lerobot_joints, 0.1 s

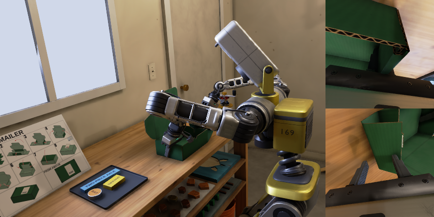R joints 108 72 -112 111 -68 50 -143, 454 -227 96, 28 54 -80, 2 83 56, 59. L joints 111 26 -126 109 -104 56 -93, 474 100 21, 37 -1 -93, 2 100 0, 9. Torso joints 345. Base. Camera -277 1074 622, 59 -76 -29, -80 -59 -10
{"right_j1.pos": 107.6, "right_j2.pos": 71.6, "right_j3.pos": -111.9, "right_j4.pos": 110.9, "right_j5.pos": -67.7, "right_j6.pos": 50.2, "right_j7.pos": -143.5, "right_grip.pos": 54, "left_j1.pos": 111.3, "left_j2.pos": 25.5, "left_j3.pos": -126.4, "left_j4.pos": 109.2, "left_j5.pos": -104.2, "left_j6.pos": 55.6, "left_j7.pos": -93.1, "left_grip.pos": 8, "t1.pos": 344.6, "forward.pos": 0.0, "left.pos": 0.0, "turn_left.pos": 0.0}

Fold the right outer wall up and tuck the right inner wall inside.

{"right_j1.pos": 108.4, "right_j2.pos": 66.4, "right_j3.pos": -113.3, "right_j4.pos": 110.6, "right_j5.pos": -65.9, "right_j6.pos": 45.6, "right_j7.pos": -140.2, "right_grip.pos": 65, "left_j1.pos": 110.7, "left_j2.pos": 25.4, "left_j3.pos": -126.8, "left_j4.pos": 109.0, "left_j5.pos": -105.0, "left_j6.pos": 55.2, "left_j7.pos": -92.5, "left_grip.pos": 6, "t1.pos": 341.0, "forward.pos": -0.1, "left.pos": -0.1, "turn_left.pos": 0.0}
